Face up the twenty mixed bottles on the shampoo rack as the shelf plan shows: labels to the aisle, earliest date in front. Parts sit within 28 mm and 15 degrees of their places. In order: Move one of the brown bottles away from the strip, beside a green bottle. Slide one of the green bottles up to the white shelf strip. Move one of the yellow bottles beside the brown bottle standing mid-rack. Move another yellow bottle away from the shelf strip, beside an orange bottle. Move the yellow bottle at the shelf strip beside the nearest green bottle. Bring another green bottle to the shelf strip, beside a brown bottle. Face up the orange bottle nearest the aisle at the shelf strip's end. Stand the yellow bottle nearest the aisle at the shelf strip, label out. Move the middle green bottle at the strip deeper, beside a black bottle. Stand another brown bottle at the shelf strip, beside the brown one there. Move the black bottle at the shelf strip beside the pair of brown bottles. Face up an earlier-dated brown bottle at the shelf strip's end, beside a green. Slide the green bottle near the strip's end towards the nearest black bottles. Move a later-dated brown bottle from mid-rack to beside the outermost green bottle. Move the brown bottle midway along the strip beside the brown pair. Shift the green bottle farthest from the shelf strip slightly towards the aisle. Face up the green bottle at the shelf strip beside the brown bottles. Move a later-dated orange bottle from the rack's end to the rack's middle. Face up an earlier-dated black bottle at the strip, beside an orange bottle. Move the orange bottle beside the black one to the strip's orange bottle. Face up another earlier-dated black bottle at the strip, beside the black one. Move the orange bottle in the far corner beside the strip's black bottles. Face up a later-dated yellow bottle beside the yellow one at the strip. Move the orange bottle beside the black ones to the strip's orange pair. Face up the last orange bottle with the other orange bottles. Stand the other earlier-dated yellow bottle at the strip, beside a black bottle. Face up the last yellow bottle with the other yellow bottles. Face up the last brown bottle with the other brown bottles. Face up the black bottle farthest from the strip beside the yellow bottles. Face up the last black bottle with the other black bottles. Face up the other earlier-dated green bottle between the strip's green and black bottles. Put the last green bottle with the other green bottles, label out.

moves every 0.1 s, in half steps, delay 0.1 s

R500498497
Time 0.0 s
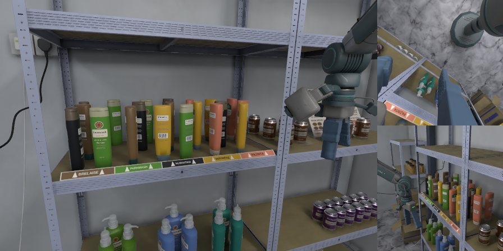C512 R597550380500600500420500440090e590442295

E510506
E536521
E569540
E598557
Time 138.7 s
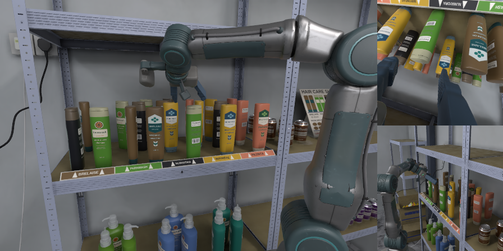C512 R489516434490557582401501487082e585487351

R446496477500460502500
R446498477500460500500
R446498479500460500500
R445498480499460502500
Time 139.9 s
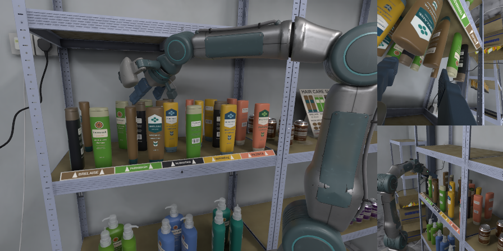C512 R452516422432558545446501416082e580487352

R444496491501460502500
R445496491501460502500
R443496490500460500500
R443496491500460500500
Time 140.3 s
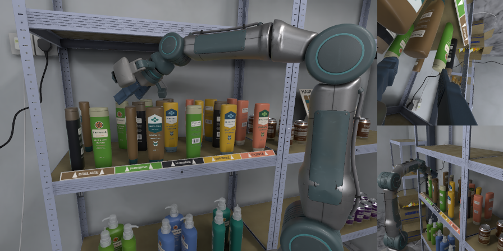C512 R440516421422558524472501404082e570487358

R440498491500460502500
R440498493498460502500
R441498493500460502500
R442496495500462502500
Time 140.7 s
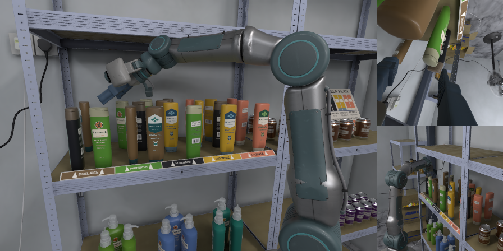C512 R427516420418558500500500400082e555490368

R446496495500464502500
R456498496500470502500
R468498496500478502500
R484496496
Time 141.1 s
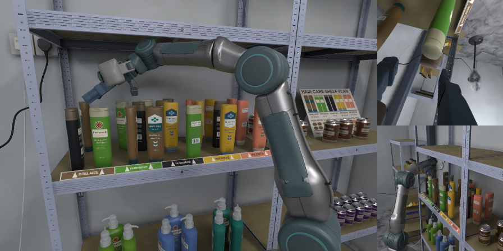C512 R416516419421558481524501403082e542495378

R497496497500496500500
hold
hold
hold
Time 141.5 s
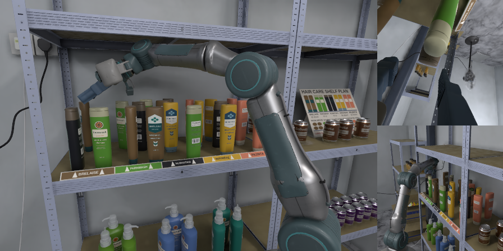C512 R414516419421558478527501404082e541496379

hold
hold
R504496499
hold
R504496499
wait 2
R493512496502500494500
R481530494504500487500
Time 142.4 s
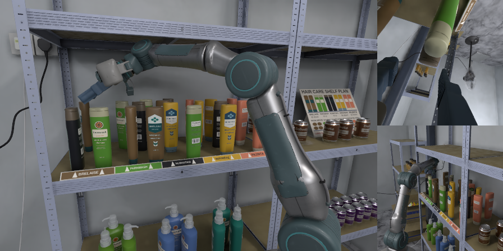C512 R414516419422558478527501404082e540496379

R471540491505500483500
R472540489505500483500
R478536489505500485500
R481532492504500487500
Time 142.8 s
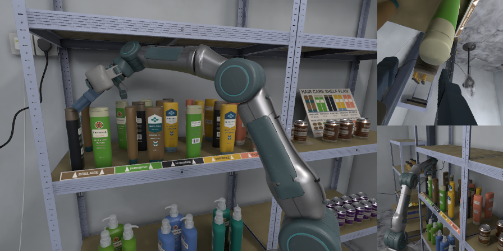C512 R408525418429568480527500404082e531500381

R485524495503500488500
R486520498503500490500
R489514501504500493500
R493510504502500494500
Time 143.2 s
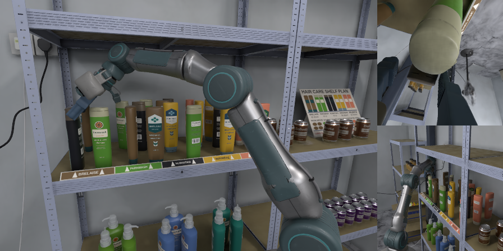C512 R404531417435574482527500404082e526504382

R497504503
hold
hold
R502498499502500501460
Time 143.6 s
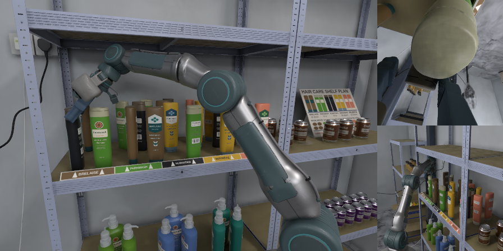C512 R403532418437575482528500404082e524505383

R502496499502500501460
R502496499500500500460
R502496499500500500460
R504494499500500500490
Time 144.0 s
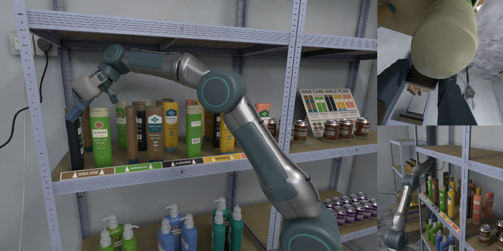C512 R403532418437575482528501404064e524506383

R505482497500500500490
R503470497499500502490
R503472497
R504484499
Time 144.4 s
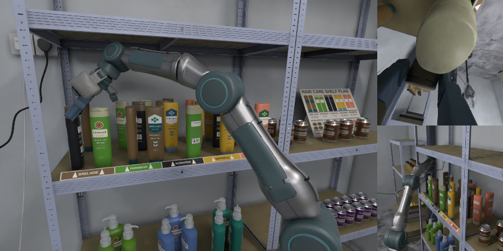C512 R403529418437575482528500404064e523506384

R504492499502500501500
hold
hold
hold
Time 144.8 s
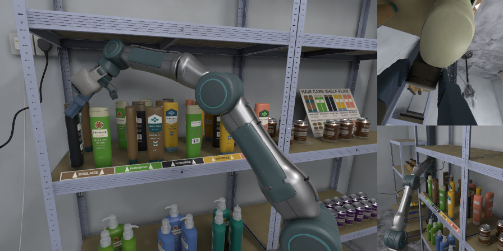C512 R403528418437575482528500404064e523506384

R492494506500508500500
R480494513498518499500
R475496522498526499500
R480496528498532500500
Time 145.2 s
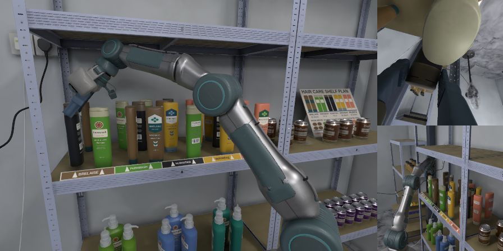C512 R400528420436576487519499402064e519509385

R491492535500538500500
R497494540502540500500
R504494542502540502500
R509496542500538502500
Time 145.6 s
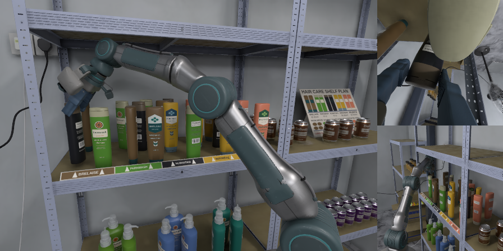C512 R397528428436576504492498400064e519509383

R514494541500538500500
R517494541502540500500
R519494538502540501500
R522494537501538502500
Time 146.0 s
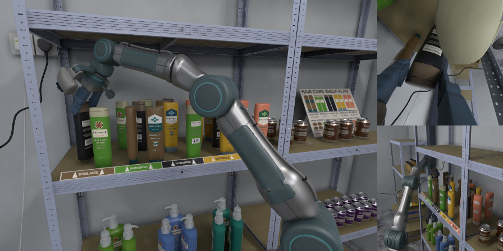C512 R399528437439576522464498407064e519508382

R530494537500538500500
R532496537502540499500
R539496535503540501500
R544496532501540502500
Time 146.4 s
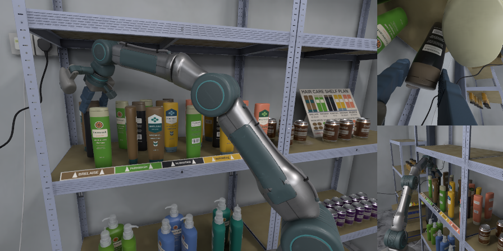C512 R404528445448576538439498421064e520507380

R552494529500538500500
R557494528501538499500
R566496525501540498500
R576494522500538500500
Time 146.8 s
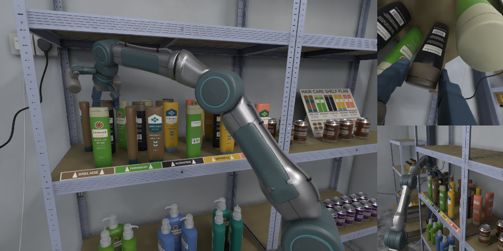C512 R415528452460576552419498441064e524504378

R583494519500532500500
R584496518501526498500
R575496515501518498500
R565496514501510498500
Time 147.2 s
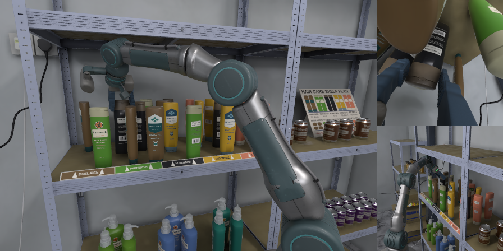C512 R431528456472576559408498460064e533498376

R559496514501506498500
R553496512
R548494509500500500500
R546494508500496500500
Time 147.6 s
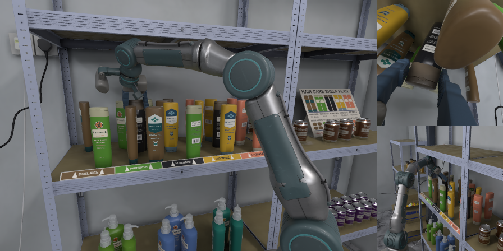C512 R442528460474576560407498463064e541495374

R544494508501494498500
R541496505501490498500
R535496494500484500500
R533494484500478500500
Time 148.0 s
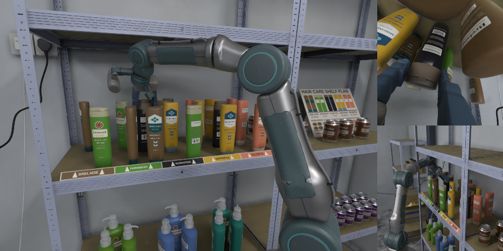C512 R451528461471576559410498458064e549492371

R527494475501472498500
R516494472501468498500
R508496475501464498500
R506496480498462499500
